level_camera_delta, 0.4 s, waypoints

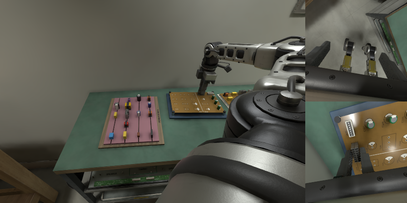R 258 399 573, 0 100 0, 0 0 -100, 19. L -339 253 51, 0 100 0, 64 0 77, 110. Base. Head -50 40. Camera 1276, 0 64 77, 100 0 0

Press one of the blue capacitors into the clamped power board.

R496479498500497500511 L500500500 B500500500
